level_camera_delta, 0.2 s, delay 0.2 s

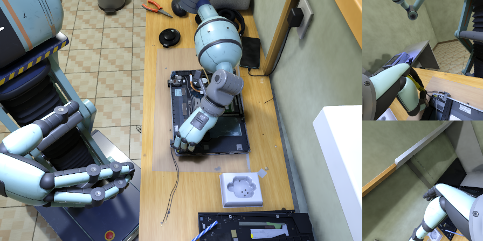R -104 322 184, 69 32 65, 67 8 -74, 96, tips 15 -12 123, 21 106 124, 4 106 125, -13 107 122. L 16 740 409, -15 99 1, 60 8 79, 0, tips 18 -34 106, 19 -55 108, 6 -43 66, -10 -41 58. Camera 814, 1 84 55, 100 -1 0

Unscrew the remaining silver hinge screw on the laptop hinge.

R500500500500500500500 L492502501502473483501t500495498i501504498m500499497r500499499
